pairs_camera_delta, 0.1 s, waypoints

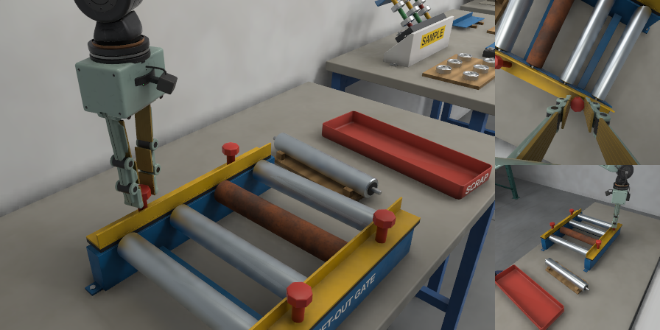R -190 40 837, 1 86 51, -40 47 -79, 33. Base. Camera 611, -1 -86 -51

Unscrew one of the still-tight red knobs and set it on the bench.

position x=+0 y=+0 z=+1 rotation rx=+0.0 ry=-4.4 rz=-2.6 grip=-33 | base forward=+0 left=-1 turn_left=+0.0
